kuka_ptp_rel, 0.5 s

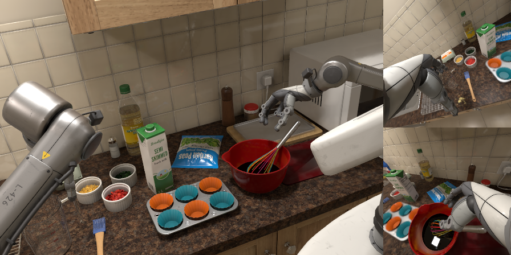R joints 48 82 -32 101 -80 56 -133, 604 -265 195, -3 63 -77, 100 -5 -8, 45, tips 14 20 134, 25 82 135, 7 81 135, -11 43 71. L joints 65 85 -23 127 87 -96 57, 543 340 311, 0 0 -100, -100 0 0, 104, tips 9 10 133, 25 -112 135, 7 -113 135, -11 -113 131. Torso joints 679. Base. Camera -110 371 735, 78 -39 -49, -50 -86 -10

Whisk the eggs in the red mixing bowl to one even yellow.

R: PTP_REL {A1 -23.30, A2 10.03, A3 12.34, A4 -4.92, A5 19.52, A6 -7.30, A7 -9.36}
R: GRIP(45.8)
L: PTP_REL {A1 -0.02, A2 -0.08, A3 -0.08, A4 -0.12, A5 -0.09, A6 0.02, A7 -0.08}
